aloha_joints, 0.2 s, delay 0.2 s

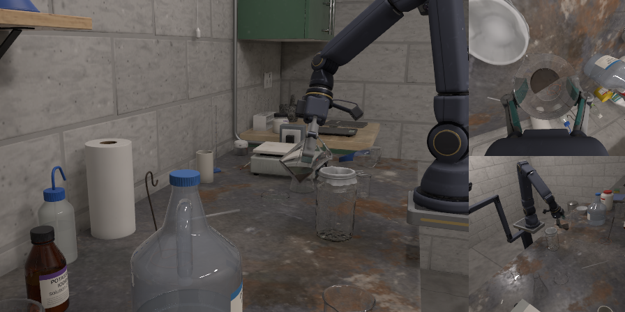R joints 18 4 3 126 30 57 -45, 410 17 213, 6 42 -91, -22 89 39, 72. Camera 199 1051 453, 34 -91 -22, -94 -35 0
[0.315, 0.070, 0.052, 2.200, 0.517, 0.992, -0.784, 0.75]

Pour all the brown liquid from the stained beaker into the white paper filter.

[0.366, 0.099, 0.025, 2.193, 0.562, 1.028, -1.025, 0.65]
